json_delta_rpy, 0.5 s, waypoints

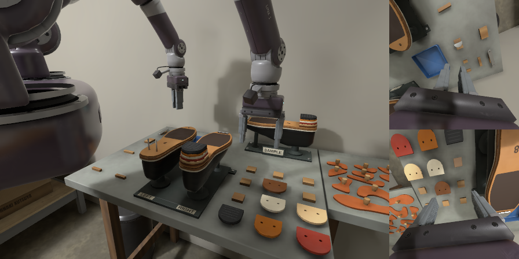R 531 -104 149, 0 1 -100, -52 85 0, 80. L 496 303 178, 0 1 -100, 5 100 1, 24. Base. Camera 107 -452 359, 50 80 -32, 85 -53 -1

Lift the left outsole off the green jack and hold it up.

{"right": {"position": {"x": -82.5, "y": 69.3, "z": 46.9}, "rotation": {"roll": 0.0, "pitch": 0.6, "yaw": -1.3}}, "left": {"position": {"x": 0.1, "y": 0.0, "z": 0.0}, "rotation": {"roll": 0.0, "pitch": -0.1, "yaw": 0.0}}, "base": {"forward": 0.0, "left": -0.1, "turn_left": 0.0}}
